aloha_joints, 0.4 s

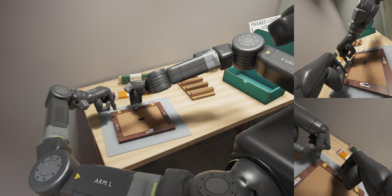R joints 103 2 -108 77 49 -62 98, 622 98 48, 20 15 -97, 98 -5 19, 0, tips 21 44 80, 18 47 124, 7 44 75, -10 40 66, -22 39 60. L joints 79 42 -68 59 133 -67 -61, 606 189 68, -6 -47 -88, -38 82 -42, 0, tips 21 -44 80, 18 -47 124, 6 -44 74, -10 -40 66, -23 -39 60. Torso joints 210. Base. Camera -43 396 608, 70 -39 -60, -50 -87 -2
[1.382, 0.731, -1.184, 1.037, 2.328, -1.176, -1.062, 0.00, 0.021, -0.044, 0.080, 0.018, -0.047, 0.124, 0.006, -0.044, 0.074, -0.010, -0.040, 0.066, -0.023, -0.039, 0.060, 1.802, 0.035, -1.879, 1.344, 0.854, -1.078, 1.713, 0.00, 0.021, 0.044, 0.080, 0.018, 0.047, 0.124, 0.007, 0.044, 0.075, -0.010, 0.040, 0.066, -0.022, 0.039, 0.060, 0.210, 0.000, 0.000, 0.000]

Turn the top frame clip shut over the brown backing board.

[1.342, 0.650, -1.158, 0.921, 2.358, -1.218, -1.137, 0.00, 0.021, -0.044, 0.080, 0.017, -0.047, 0.124, 0.006, -0.044, 0.074, -0.010, -0.040, 0.067, -0.022, -0.038, 0.060, 1.791, 0.042, -1.888, 1.358, 0.782, -1.054, 1.751, 0.00, 0.021, 0.044, 0.080, 0.017, 0.048, 0.124, 0.007, 0.044, 0.075, -0.010, 0.040, 0.066, -0.022, 0.039, 0.060, 0.211, 0.000, 0.000, 0.000]
